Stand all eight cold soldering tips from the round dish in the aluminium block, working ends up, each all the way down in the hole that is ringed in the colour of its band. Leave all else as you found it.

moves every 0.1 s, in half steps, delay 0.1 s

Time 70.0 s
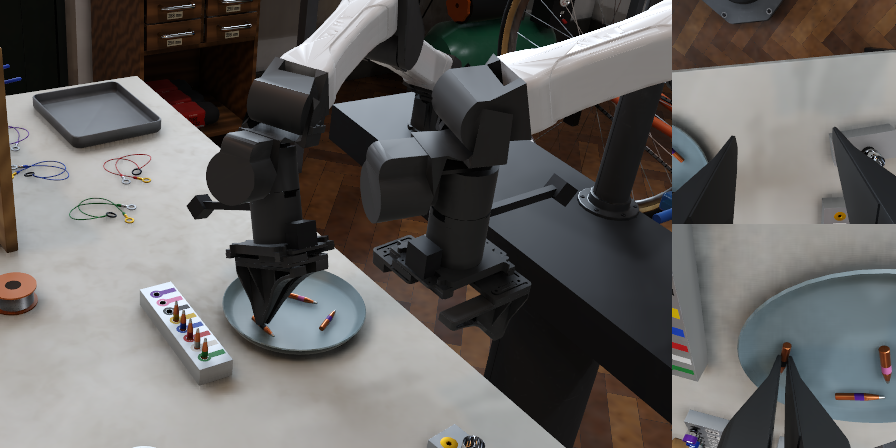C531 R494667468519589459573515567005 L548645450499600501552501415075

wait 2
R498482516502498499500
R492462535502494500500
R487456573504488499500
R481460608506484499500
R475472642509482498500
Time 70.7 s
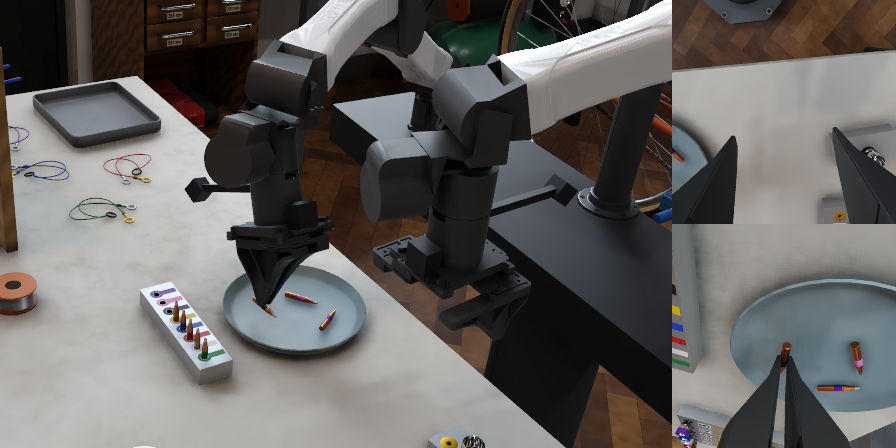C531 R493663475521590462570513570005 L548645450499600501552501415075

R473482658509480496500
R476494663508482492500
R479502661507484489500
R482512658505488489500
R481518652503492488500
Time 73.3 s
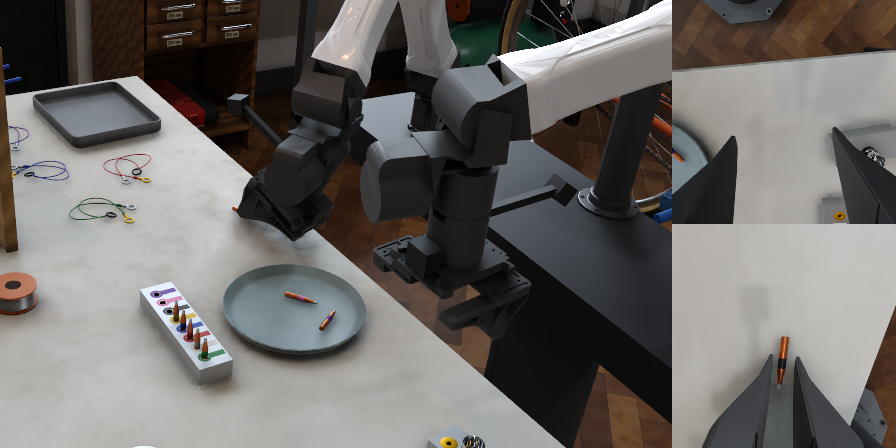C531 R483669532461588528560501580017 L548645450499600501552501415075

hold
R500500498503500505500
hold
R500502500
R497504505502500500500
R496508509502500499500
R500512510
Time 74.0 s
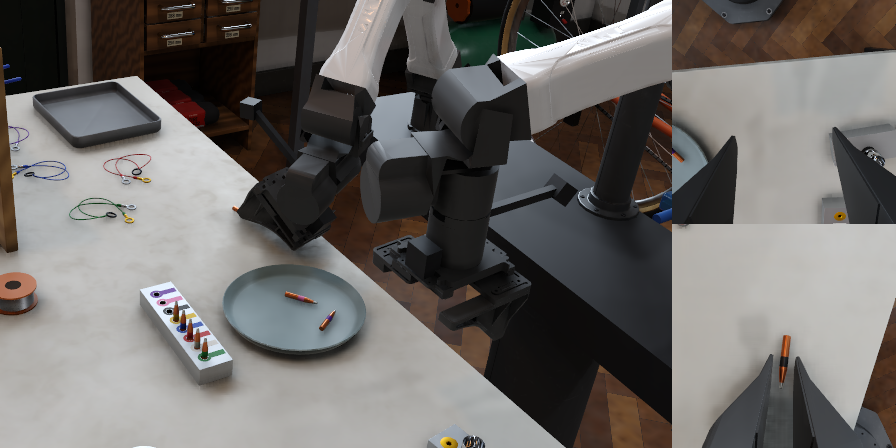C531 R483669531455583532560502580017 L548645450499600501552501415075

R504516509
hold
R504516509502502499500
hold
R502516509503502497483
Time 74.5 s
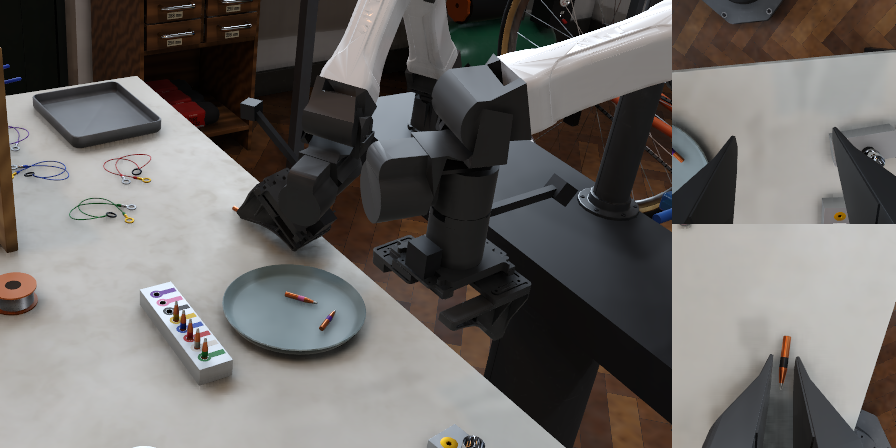C531 R483669531454583532559502581017 L548645450499600501552501415075

hold
R503514505500502498500
hold
hold
R501516506
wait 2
R501484494494506501500
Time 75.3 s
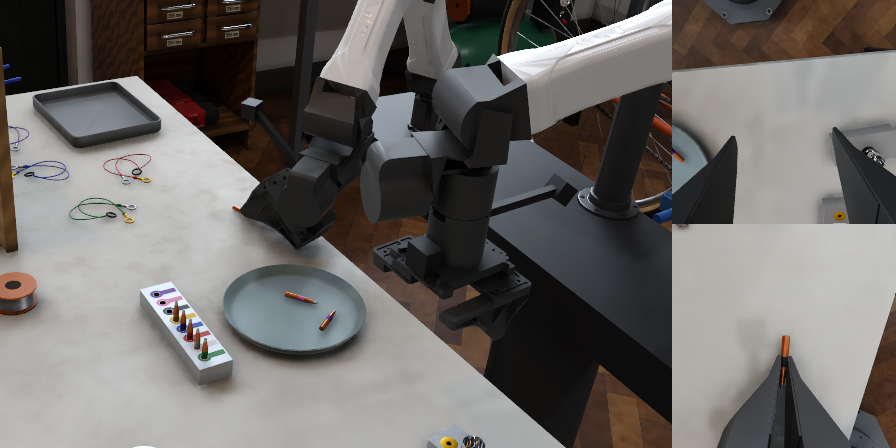C531 R483669532454582533559501580005 L548645450499600501552501415075

R498454481483512504500
R492432453462526514500
R487428425442540521500
R482442410429550522500
R483460408424556519500
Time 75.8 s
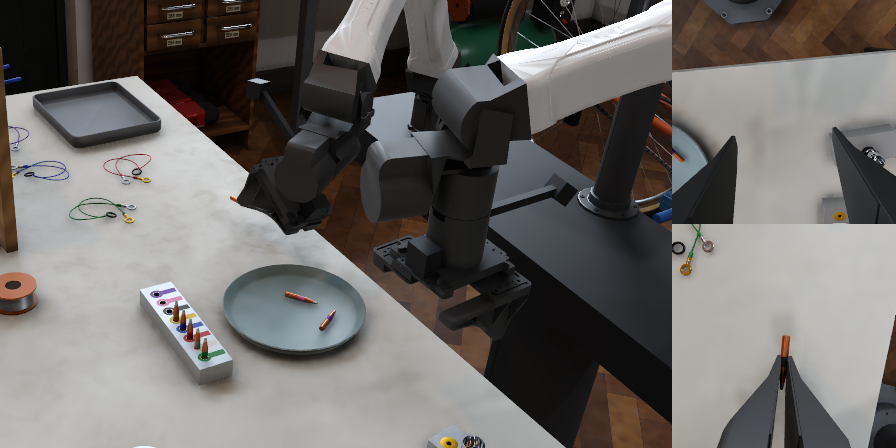C531 R482660524452585522571523567005 L548645450499600501552501415075

R480468409422558517500
R479474405421558514500
R477482404420558510500
R477488406421556506500
R476490408419556502500
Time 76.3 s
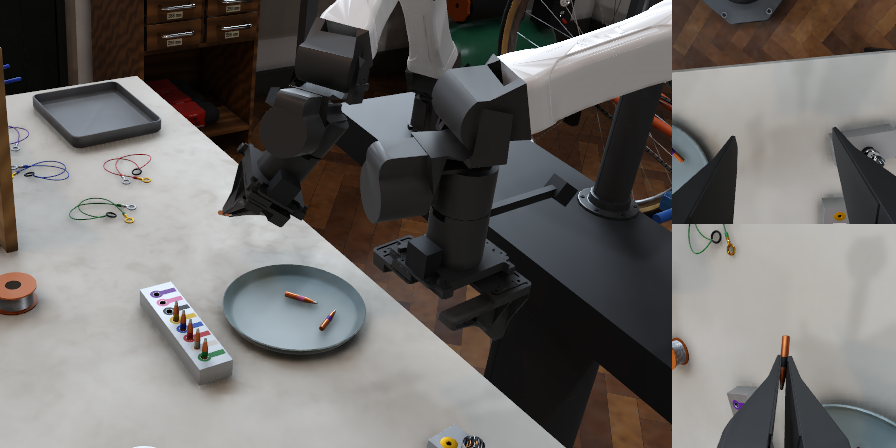C531 R478654505446584494584554509005 L548645450499600501552501415075

R477488404418554499500
R476490402417552497500
R474494399415550494500
R474502399414548490500
R474508401416544489500
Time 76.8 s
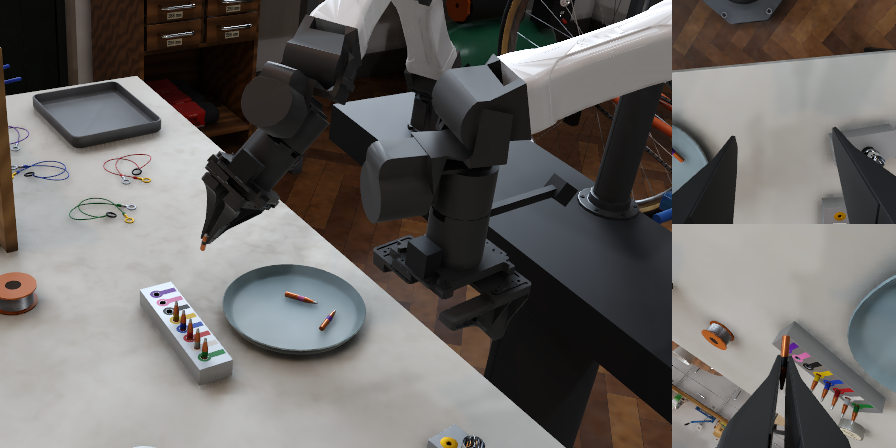C531 R473653485440573468576538447005 L548645450499600501552501415075

R474510408425538489500
R474514420435530489500
R474522443457520492500
R478526464474512496500
R486520482
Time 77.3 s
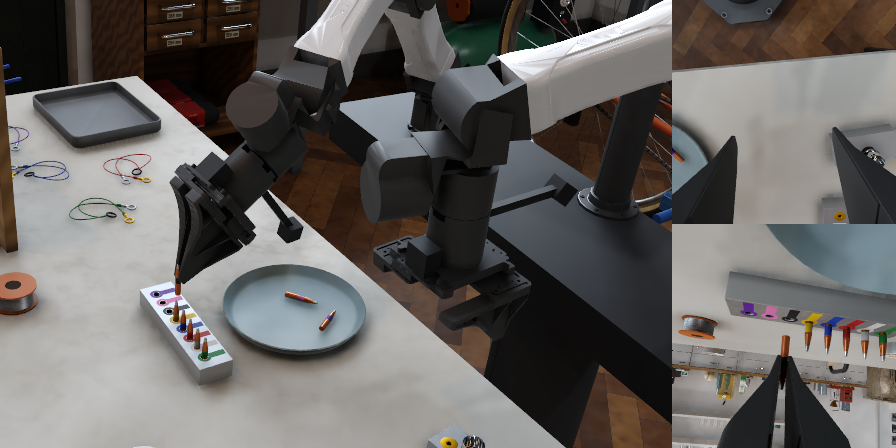C531 R468655468435558451561501421005 L548645450499600501552501415075

hold
hold
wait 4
R496500493500498502500
R497504493501496502500
R495508497
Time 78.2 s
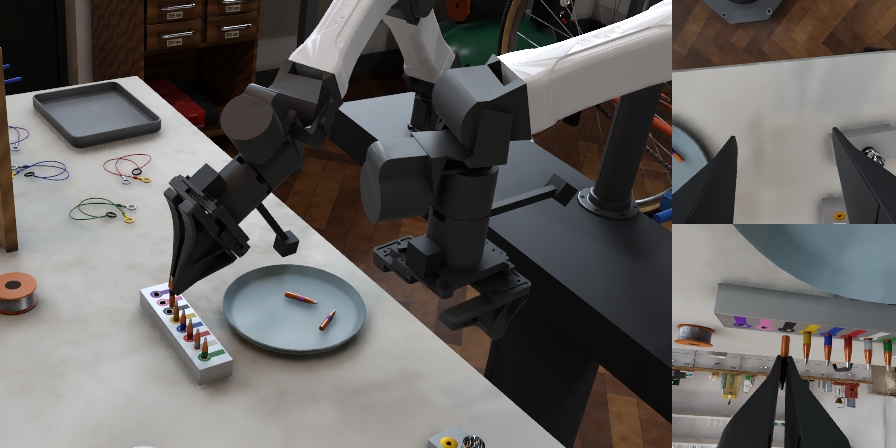C531 R467657466435558450561500421005 L548645450499600501552501415075

R495510497501498502500
R499510494
R497510497500500500500
R498510500499504498500
R505512497497504495500
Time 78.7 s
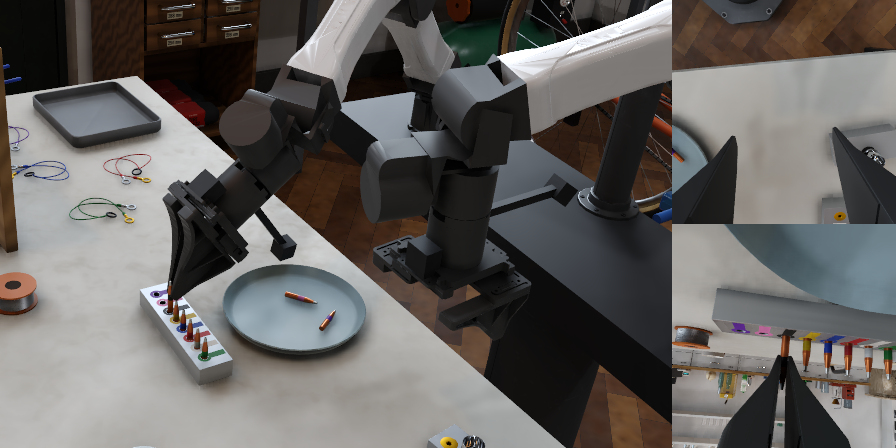C531 R467659466435558450561501421005 L548645450499600501552501415075

R500512502502500499500
R500514502508494502500
R502516500506496501500
R505518497500500498500
R499516498
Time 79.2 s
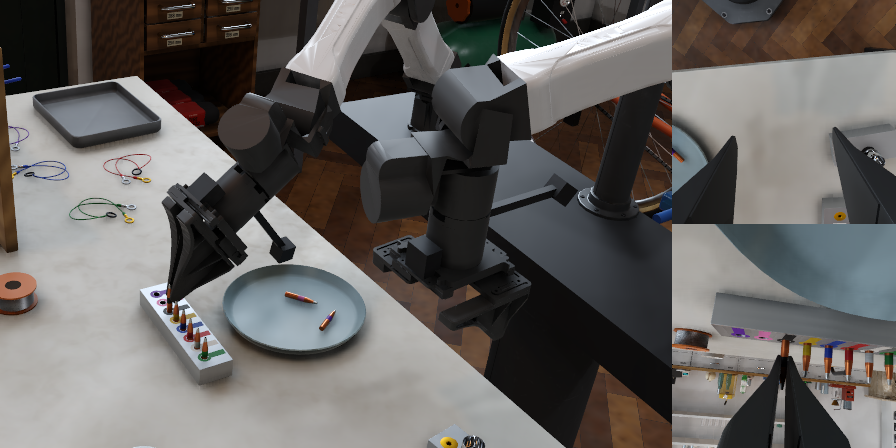C531 R467660466435558450562502421005 L548645450499600501552501415075

R499516498
R501512494498500500500
R499506498
hold
hold
R499504498498500500510
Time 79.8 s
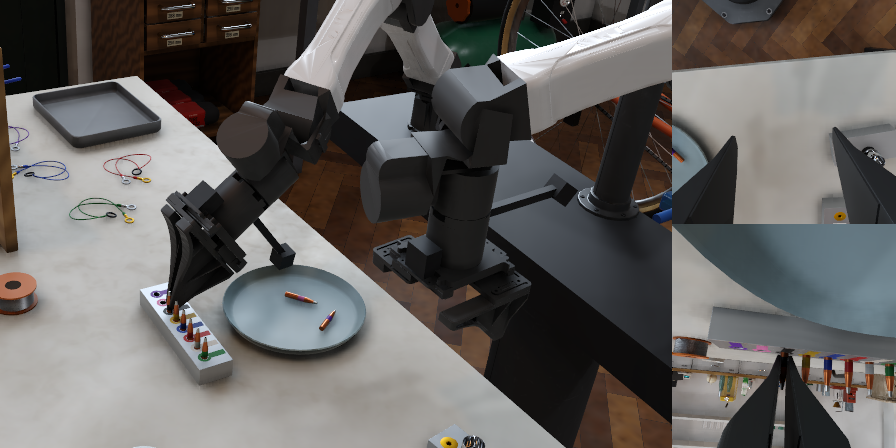C531 R467662466435558451561501421005 L548645450499600501552501415075

R501504496498500500506
R503502495
hold
hold
hold
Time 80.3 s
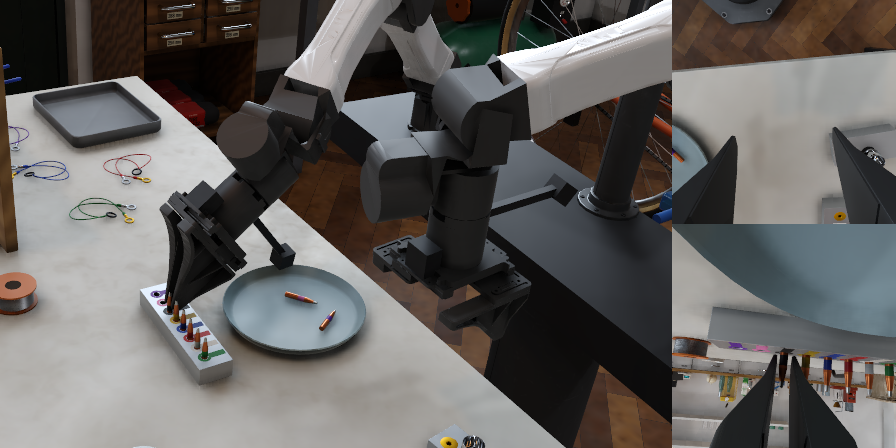C531 R467662466435558451561501421011 L548645450499600501552501415075

hold
R515480506505496503500 L502500492500498500500
R534458514515488506500 L504500484500494500500
R548444522536474513500 L506500475500490500500
R554444523551462518500 L508500467500488500500
R554466523567450522500 L511502462500486500500
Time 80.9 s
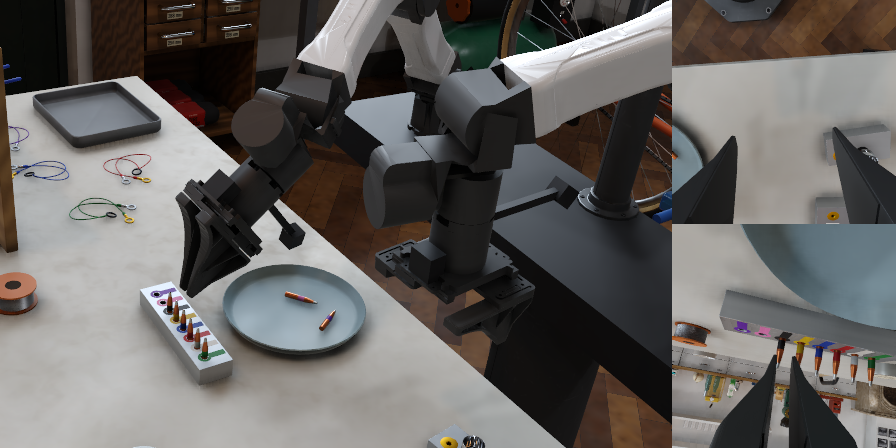C531 R472657468437562453568513428011 L549645447500600501556501417075

R552488524573444521500 L512502458500484500500
R548494524575442522500 L514502458500484500500
R544498521575440522509 L516502459500484500500
R543502518574438519500 L516502459500486500500
R545508519574436517500 L516500459500484500500
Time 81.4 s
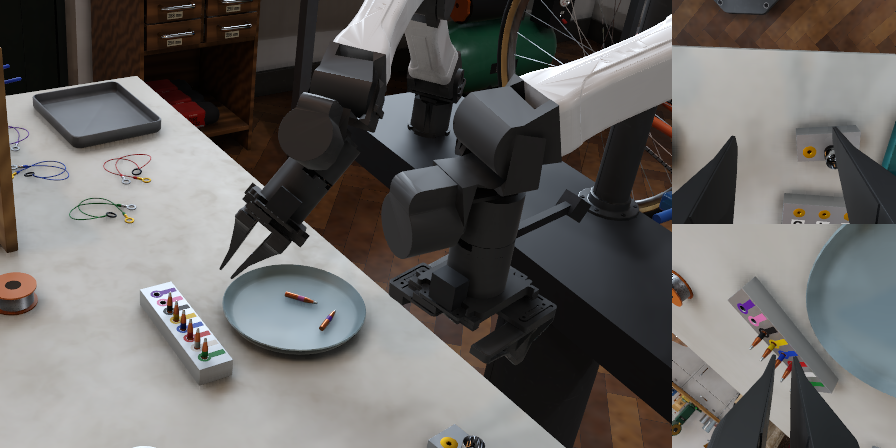C531 R483654473444575465583552478020 L552645438499600500564501423075

R545510519573436515500 L518500459500484500500
R545510519573434515500 L517500461500484500500
R543512518571434514500 L519500461500484500500
R543514518571432513500 L519500461500486500500
R543518520571432511500 L521500462500486500500
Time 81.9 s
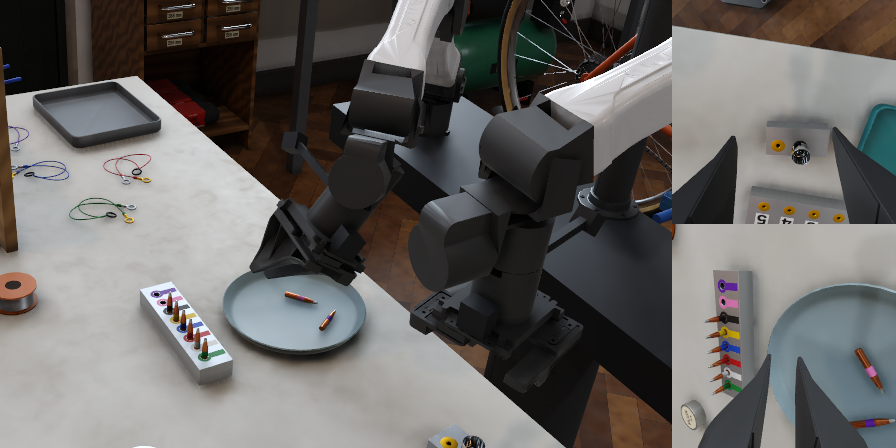C531 R492656478448583481570554546020 L556645430500600500572500431075

R542520522572432509500 L521498462500484500500
R542522522572430507500 L523498462502484500500
R541524520569432504500 L523498462502484500500
R537528517563440502500 L525498463500484500500
R530530513553450502500 L525500465500486500500
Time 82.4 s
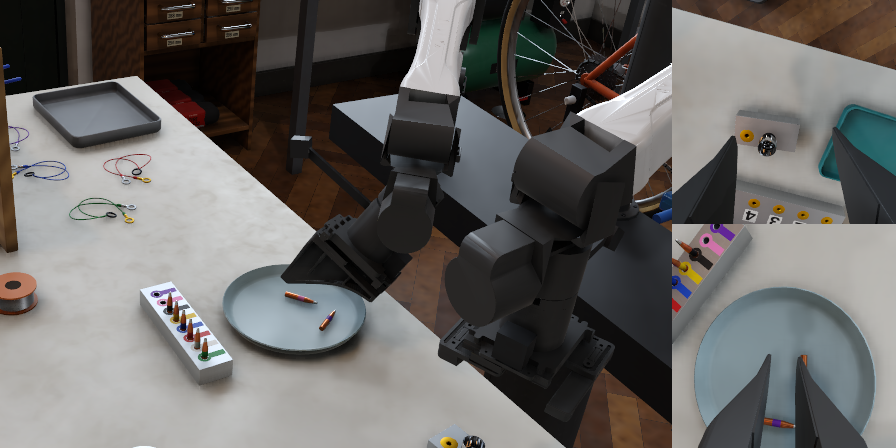C531 R501660481448586498532521593020 L561645422500600501579501439075

R522530509536464502500 L521500470500488500500
R513530505522478501500 L515500479500490500500
R507524504512488501500 L509500488
hold
hold
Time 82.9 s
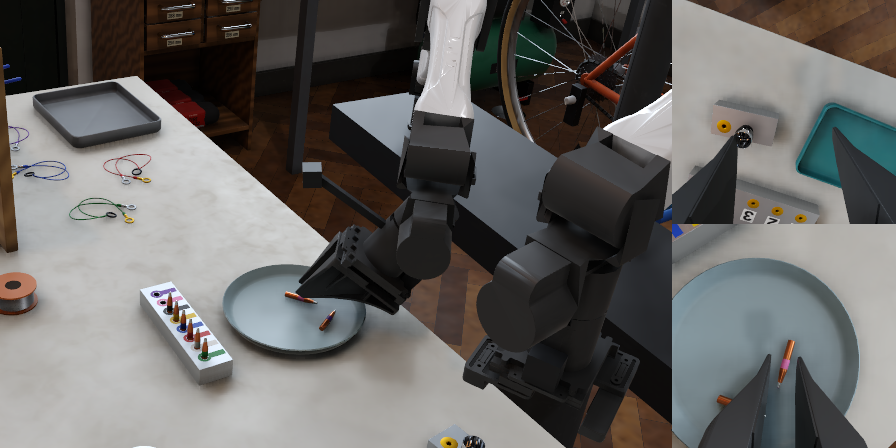C531 R505664482447585505511502599020 L564645417500600500583501444075

hold
R501512504
R501518506
R501520504
R501516502502498500493
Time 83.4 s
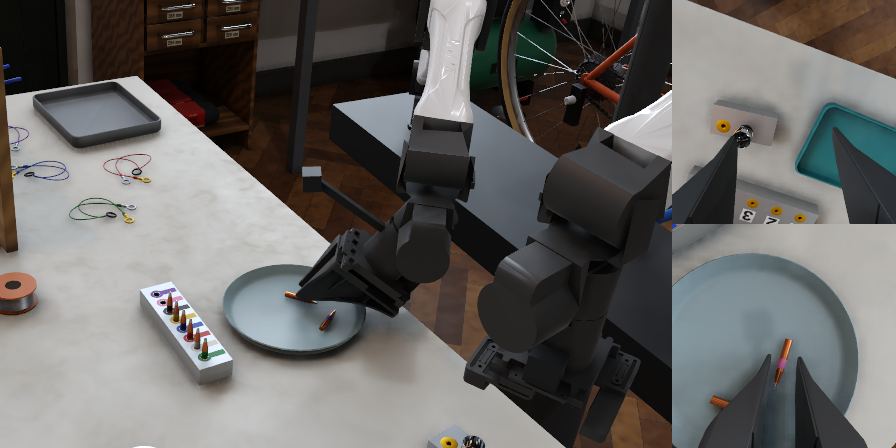C531 R504666483447585505511501599020 L564645417500600500583501444075

R502512499
R502514500
R501514502
R505514503
hold
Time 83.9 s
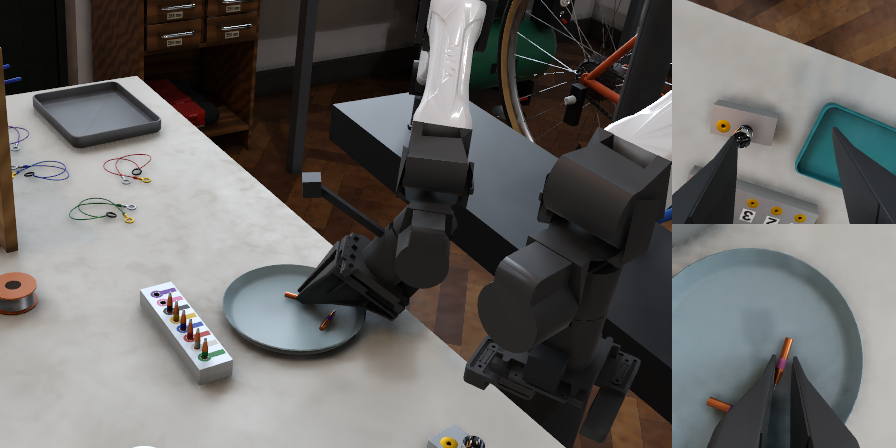C531 R505667483447585505511501599013 L564645417500600500583501444075

R501514504502500500487
R503514505
hold
hold
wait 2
R496478501492508498500
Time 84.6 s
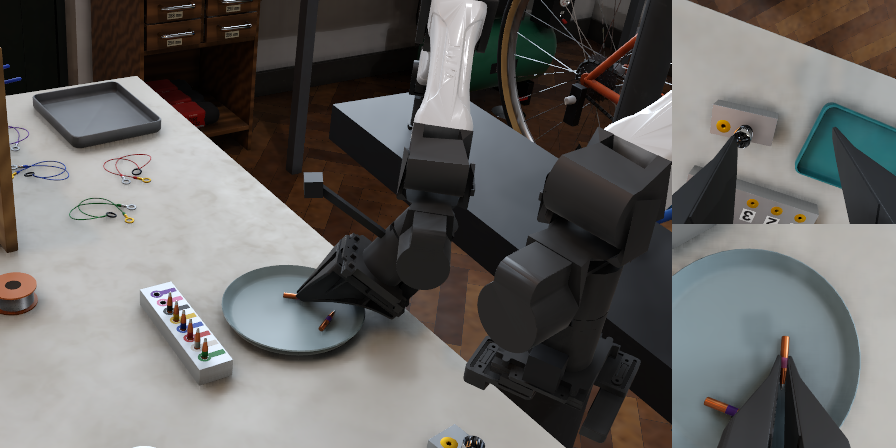C531 R504667483446584505510501599005 L564645417500600500583501444075

R486446497482516498500
R478428491464534498500
R465426484443550497500
R455438481431564496500
R452454485427568495500
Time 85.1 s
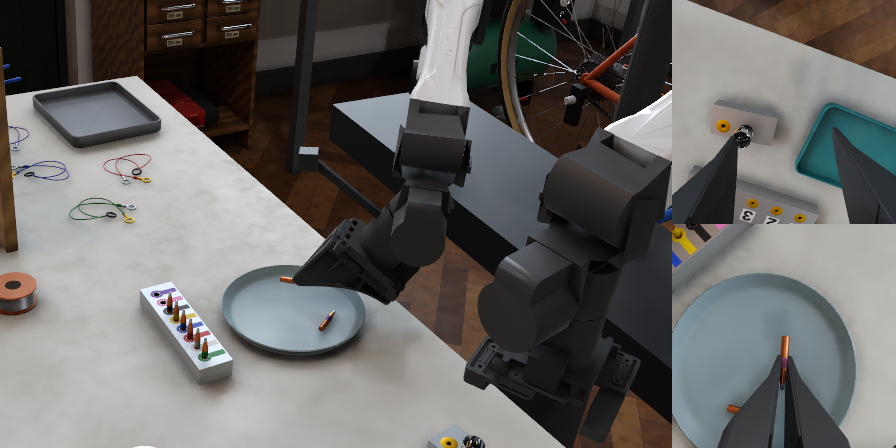C531 R501660482448585500527516595005 L564645417500600500583501444075

R452468487430568494500
R454476487430568492500
R454480487429568489500
R452480485427568487500
R450482484425566487500
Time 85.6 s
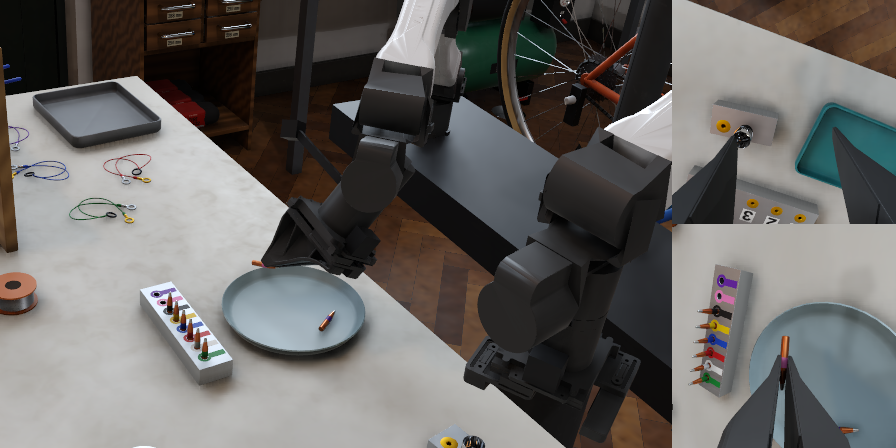C531 R492654481448584485564550558005 L564645417500600500583501444075

R450484484425566487500
R450488486426564485500
R450490484424564482500
R448490484422562482500
R447492481420560481500
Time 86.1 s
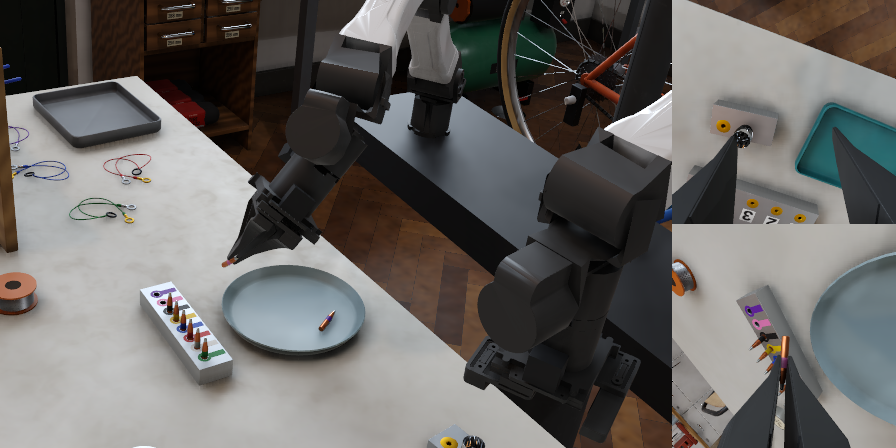C531 R481652477444575466583554483005 L564645417500600500583501444075

R445492481420556481500
R445498481423554480500
R447510481431548480500
R453522483441538482500
R459522480457526490500
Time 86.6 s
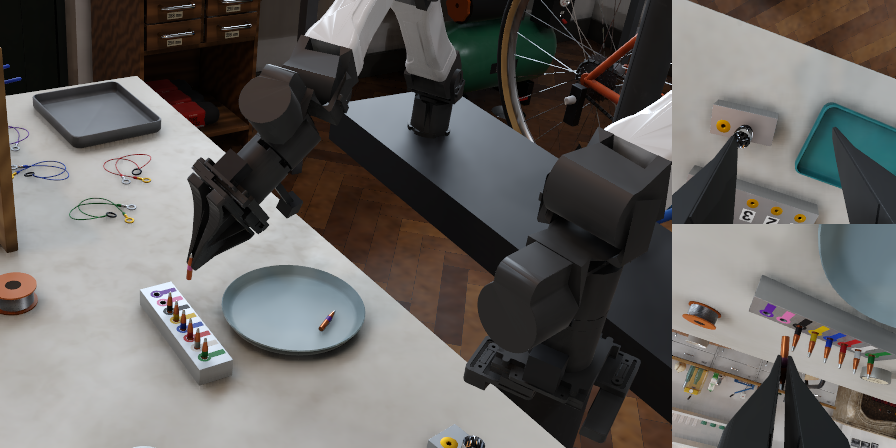C531 R470653473437561453569517430005 L564645417500600500583501444075

R468520480474514496500
R482518488488506497500
hold
hold
hold
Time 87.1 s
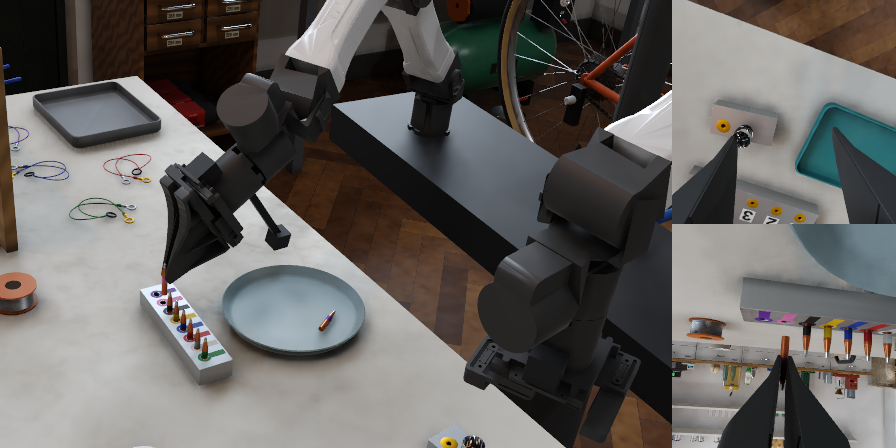C531 R464656470434555449561499421005 L564645417500600500583501444075

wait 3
R498512500502498500500
R500522500506496501500
R500524502
R498520501504500501500
R498514500502500500500
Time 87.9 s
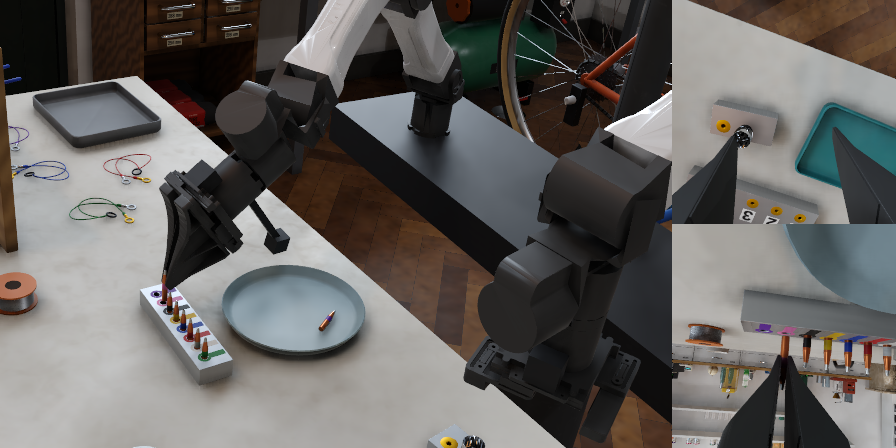C531 R465659470434556449562501422005 L564645417500600500583501444075

R498516501
R500518502500502498500
R504520501501504496500
R503520505505500497500
R498518508508496502500
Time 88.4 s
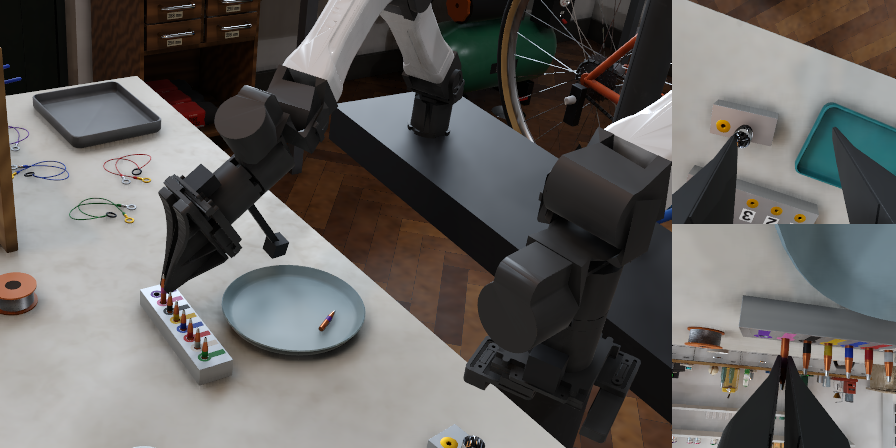C531 R465660470434555449561501421005 L564645417500600500583501444075

R501516504506498501500
R504520501501504496500
R499522504497508495500
R497520503
hold
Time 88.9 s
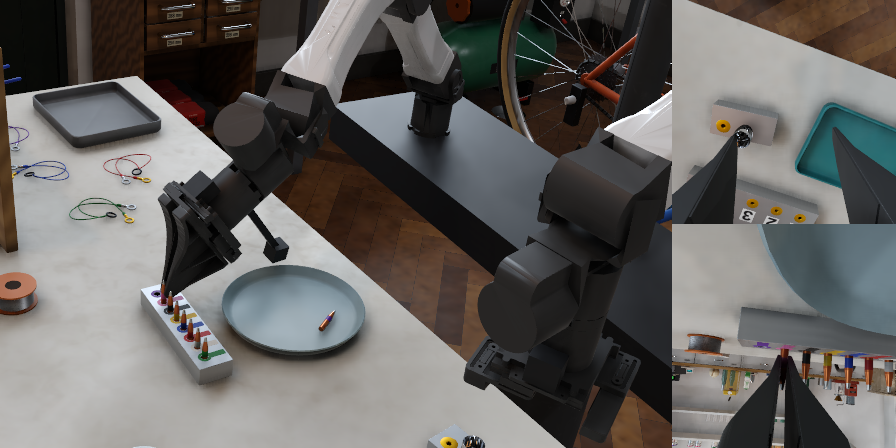C531 R464662470434556450560500420005 L564645417500600500583501444075

hold
hold
R500510502500502500510
R500510502500502498506
hold
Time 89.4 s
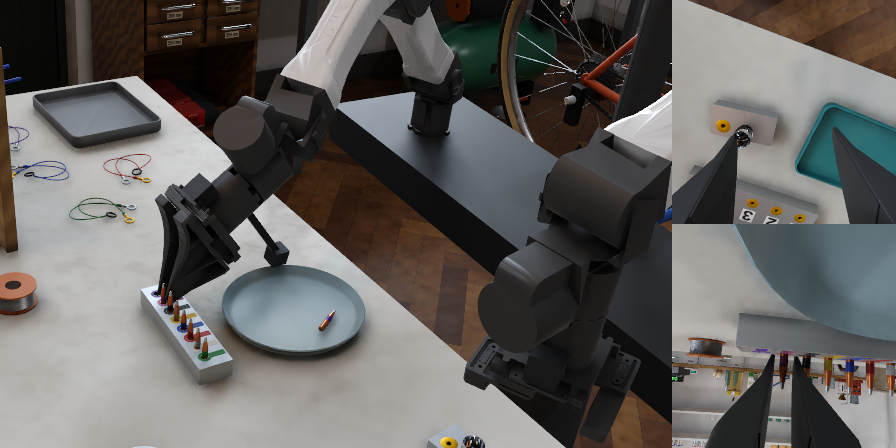C531 R464663470433556450559499420013 L564645417500600500583501444075

hold
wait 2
R519486505502496499500
R541464508505490497500
R575448511515480489500
R605444506527468480500
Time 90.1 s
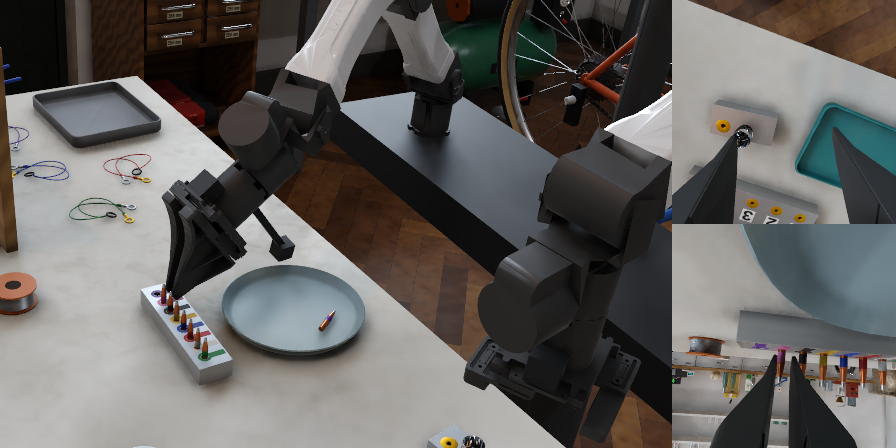C531 R468660471436558450562500421011 L564645417500600500583501444075

R633468504540458470500
R645496503549452464506
R649512504552452461500
R644520501552454461500
R625530501545460465500
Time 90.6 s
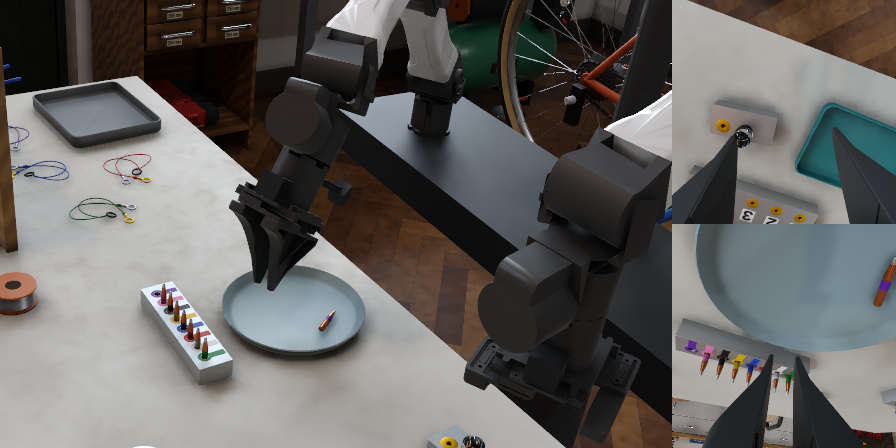C531 R496657471468584457584504445017 L564645417500600500583501445075

R602540501538468470500
R568544506527478480500
R540542505517488488500
R519528505
hold
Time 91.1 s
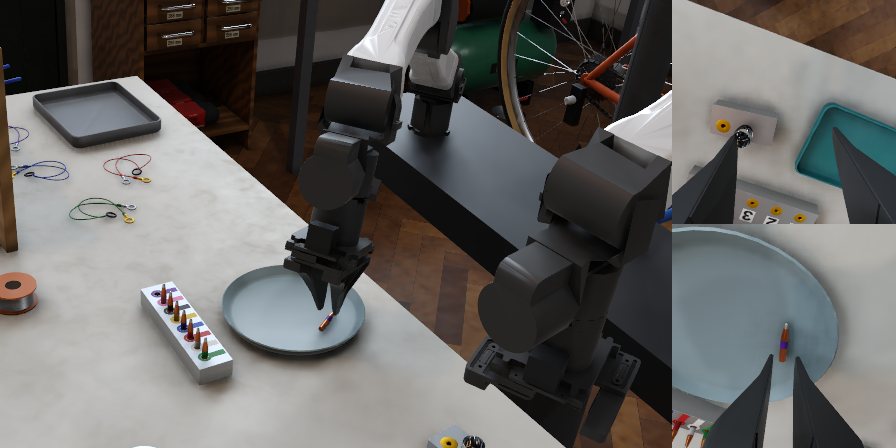C531 R513665472490596473592499462017 L564645417500600500583501445075

hold
R495510497
R489514493500500500500
R493520496
R495522503502500500493
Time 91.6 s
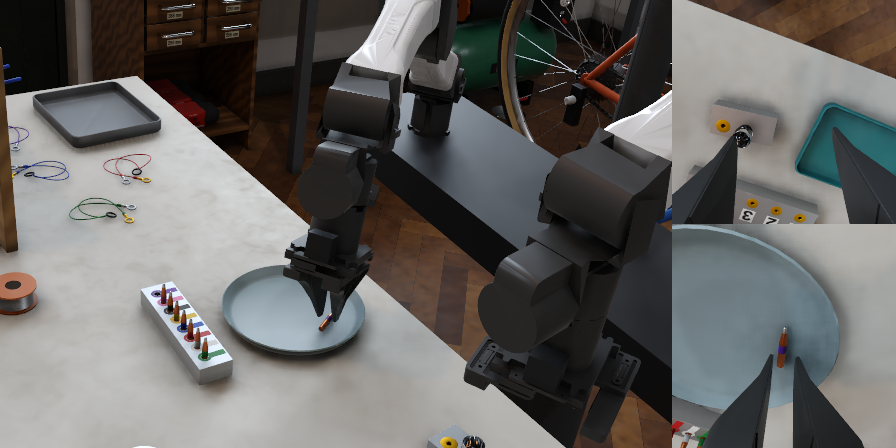C531 R512666471490596473592499462017 L564645417500600500583501444075

R497524505
R497520505
R497512503500500500500
R498504501
R498504501498500500490
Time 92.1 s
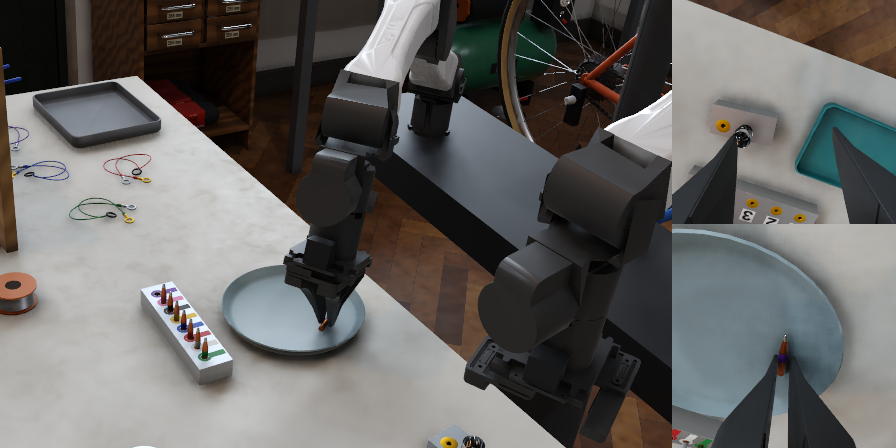C531 R512668471490596472592499462010 L564645417500600500583501445075

R496504501
hold
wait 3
R496476507501488502500
R494452517503474503500
R491446539510448502500
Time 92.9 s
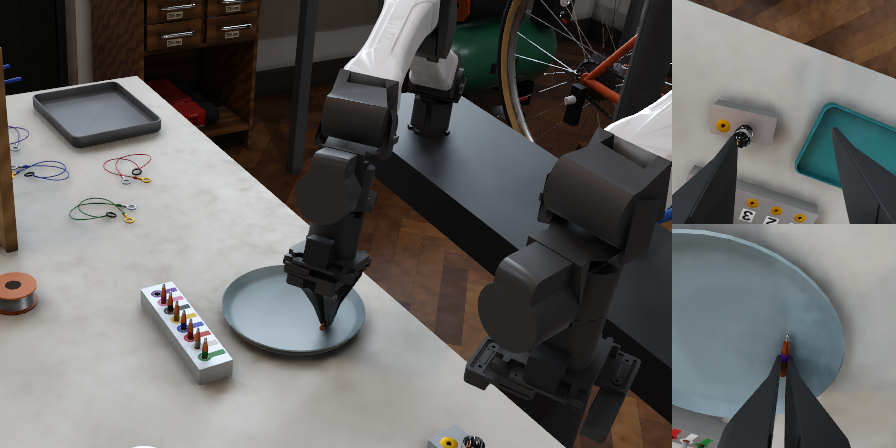C531 R512667472490596472593499463005 L564645417500600500583501445075

R487456556512426503500
R482470570512408503500
R479482579510400502500
R477490583508396502500
R476498585504396499500
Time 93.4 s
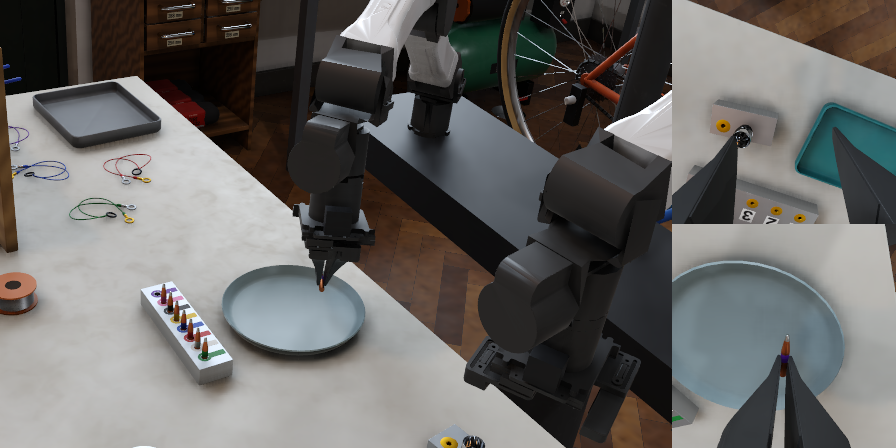C531 R509661484501598478599502515005 L564645417500600500583501445075

R476508585501396496500
R476516585497398493500
R479526579494408492500
R484534568489422493500
R491542547491448494500
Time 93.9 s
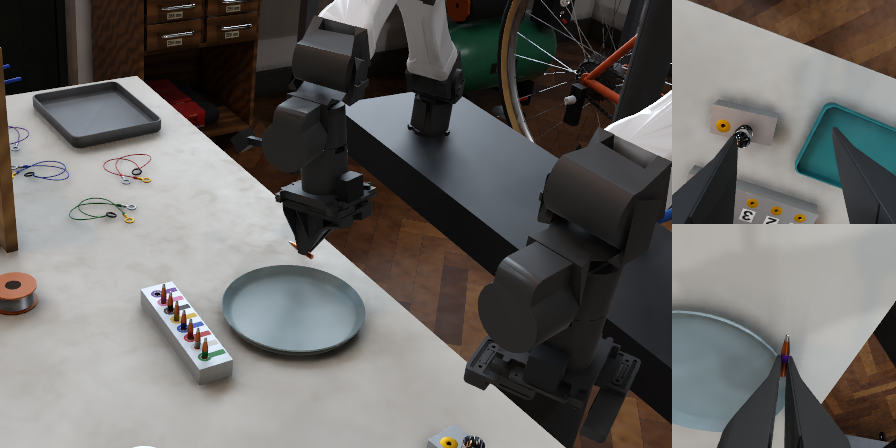C531 R504663502517598487562500578005 L564645417500600500583501445075

R498544528497472495512
R499528512499488498500
R501514504
hold
R501508502500502498500
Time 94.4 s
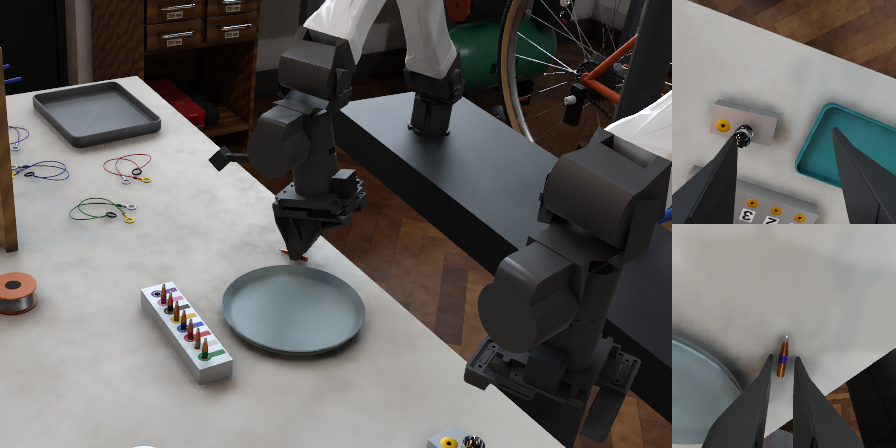C531 R503670508523597489542501591017 L564645417500600500583501445075

R500492500503516495500
R500476498509534490500
R499468496516564483500
R497472497523588479500
R496480499528606476500
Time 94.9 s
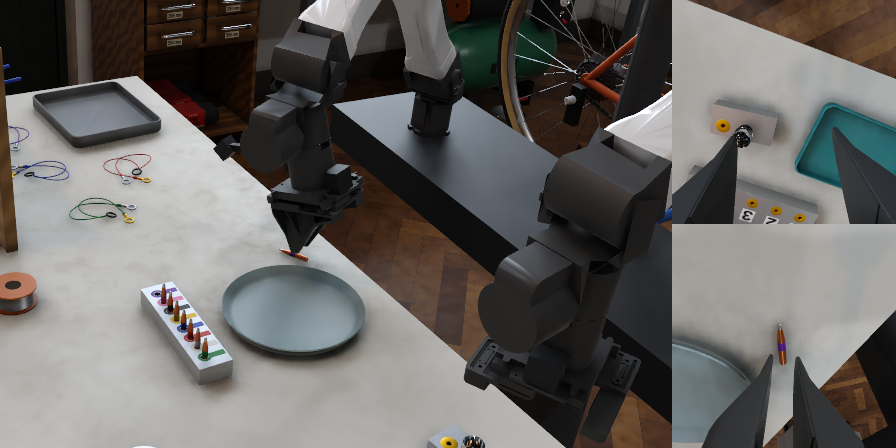C531 R503666508526596489562492578017 L564645417500600500583501445075

R500488502533614473500
R500492502535618471500
R500496502538618470500
R500498502540618470500
R500500500540616470500
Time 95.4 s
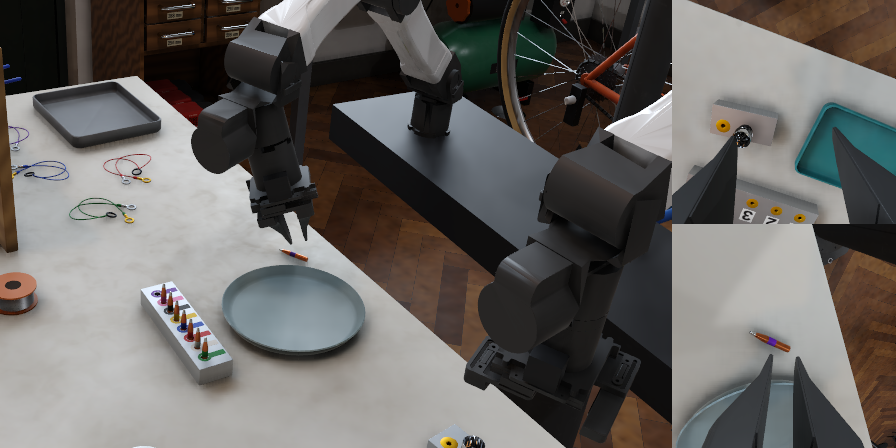C531 R502663508535593487594465502017 L564645417500600500583501445075

R500502502542616469500
R500504502545616467500
R498502501545614465500
R496498499543612467500
R496496499543612465500
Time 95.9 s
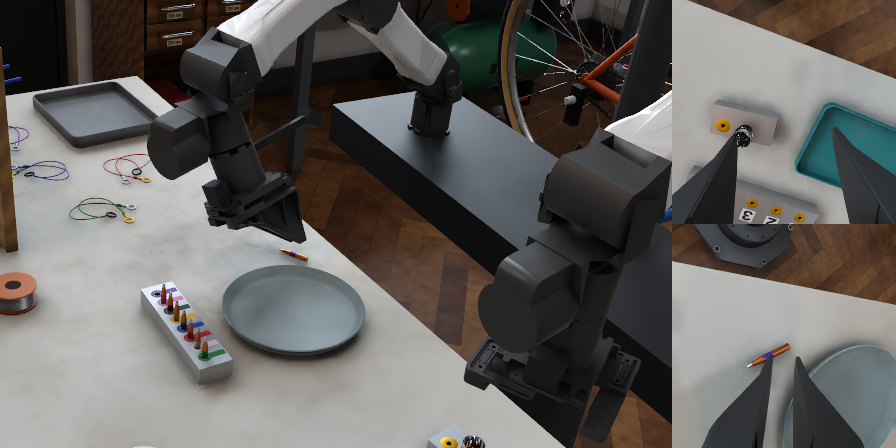C531 R502663508542589482550461423017 L564645417500600500583501445075

R498502500546610463500
R498502500545602465500
R496502499540592468500
R496504499533572475500
R498508500523552481500
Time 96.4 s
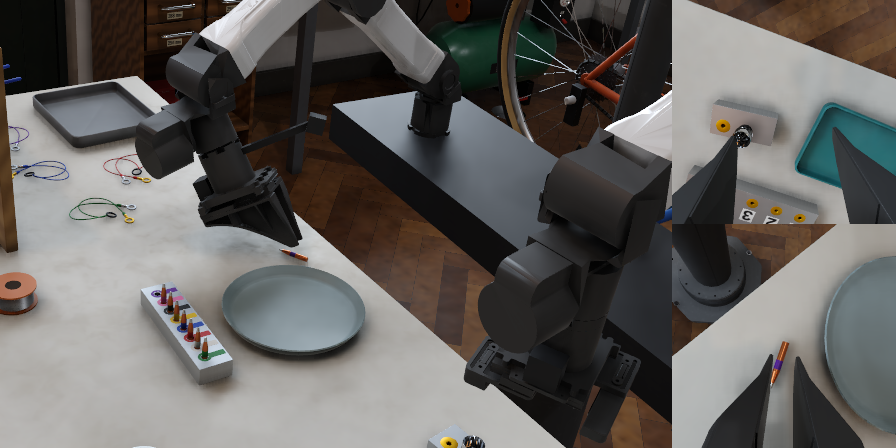C531 R502665509548584476474488404017 L564645417500600500583501445075

R498506500513530489500
hold
R498498500
hold
R498496500
R500504502498500500500
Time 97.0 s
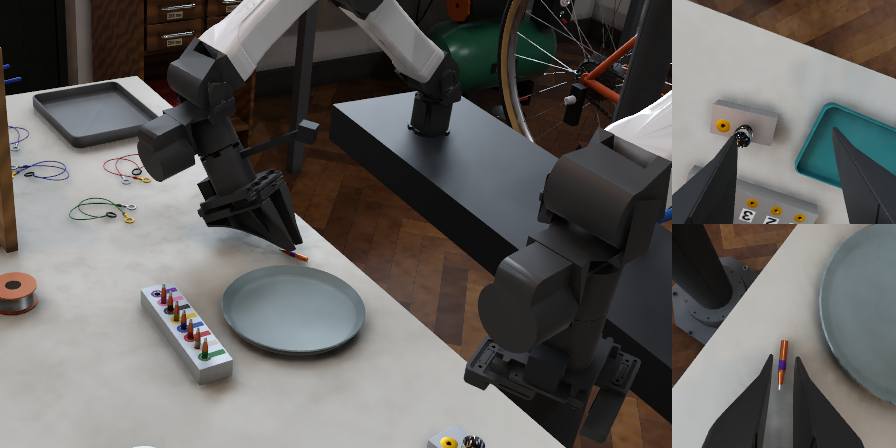C531 R502666509550583475457498410017 L564645417500600500583501445075

R501512504
R501518502
R500520502500500498500
R500520502
R501520502
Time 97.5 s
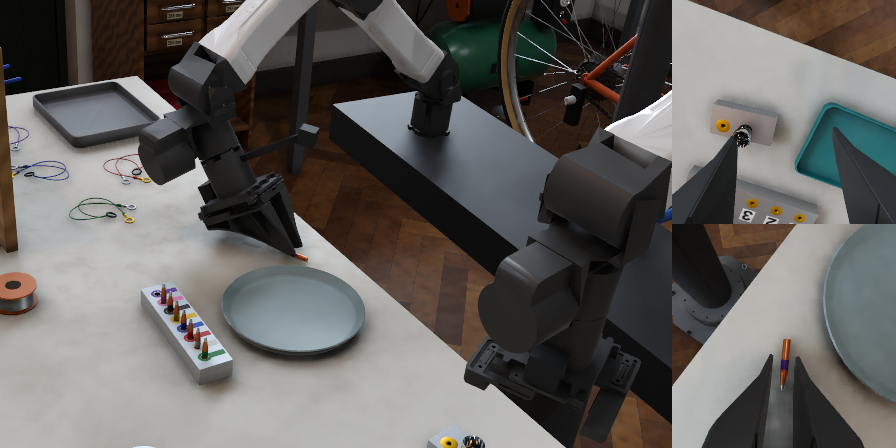C531 R502668509550583475458498409017 L564645417500600500583501445075

hold
R500512502500500500483
hold
hold
hold
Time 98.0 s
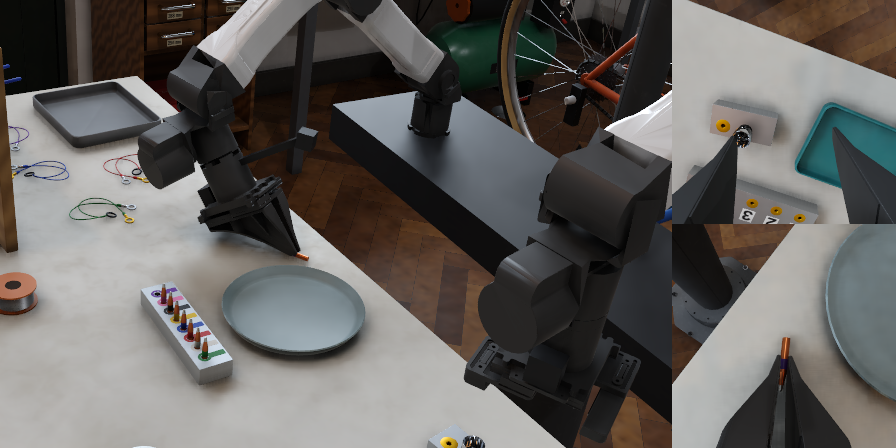C531 R502669509550583475457498410005 L564645417500600500583501445075

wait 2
R497478495498494510500
R489444485493484521500
R468424470486470544500
R449420453477454564500
R439432443473446580500
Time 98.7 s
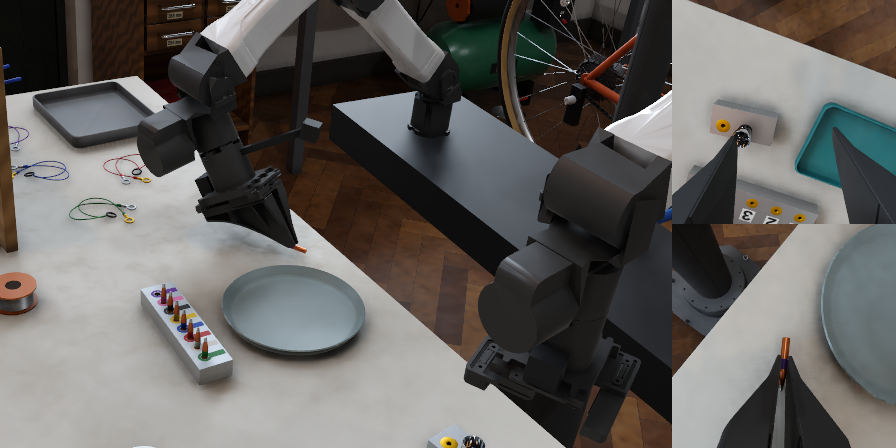C531 R500664508544587477465493407005 L564645417500600500583501445075

R436446440474442584500
R438462442478444585500
R434474441481446588500
R429476436482450592500
R426476431484454597500
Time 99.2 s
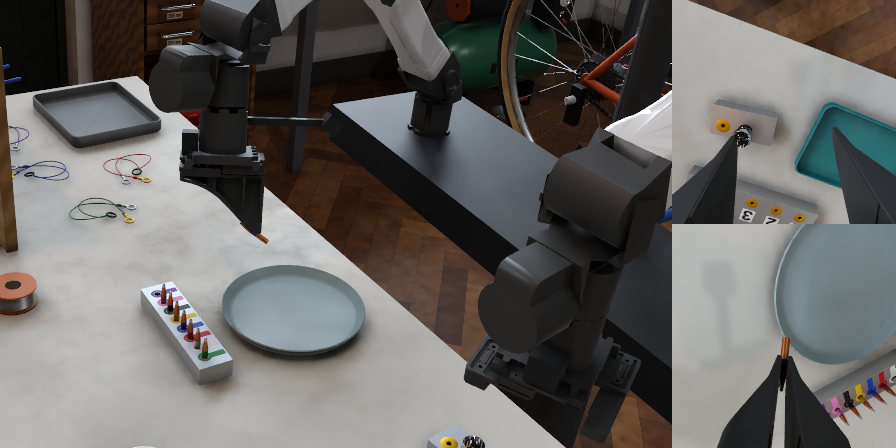C531 R487655496499595469517470406005 L564645417500600500583501445075

R421478426483462599500
R417484423485468597500
R418504427489478590500
R427518436492486576500
R442522451494494554500
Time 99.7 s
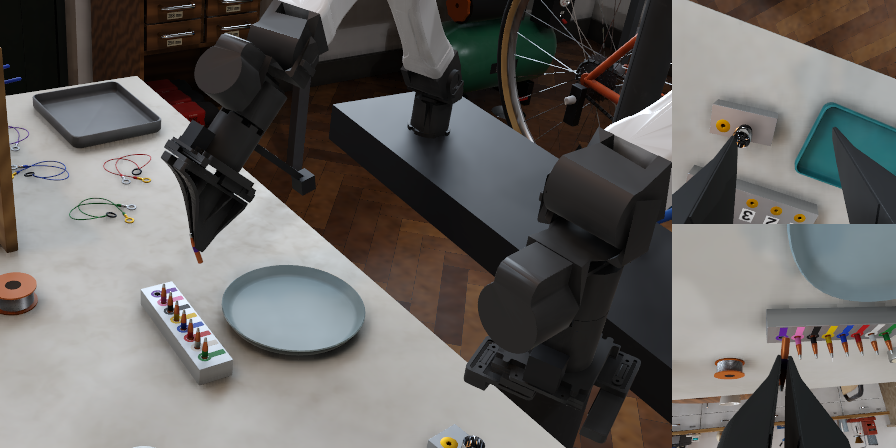C531 R471653481449572453557488419005 L564645417500600500583501445075

R458522468497498530500
R477518484499500514500
hold
hold
hold
